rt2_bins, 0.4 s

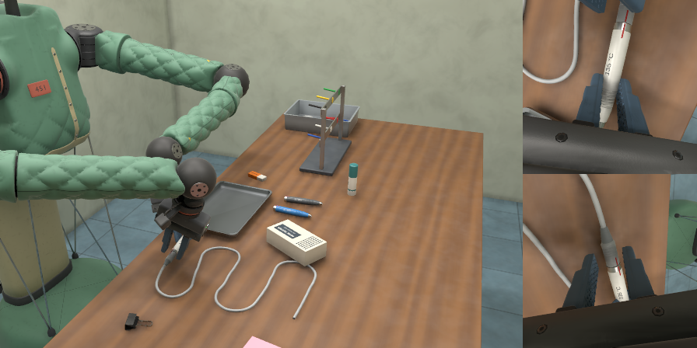R 794 -303 848, -33 -6 -94, -93 -16 34, 28. L 769 -226 831, 37 -28 -88, -93 -16 -34, 17. Camera 1409 -1086 1530, -39 80 -45, 90 44 -1

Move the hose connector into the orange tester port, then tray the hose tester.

0 123 127 116 128 128 128 199 128 128 128 128 128 128 255
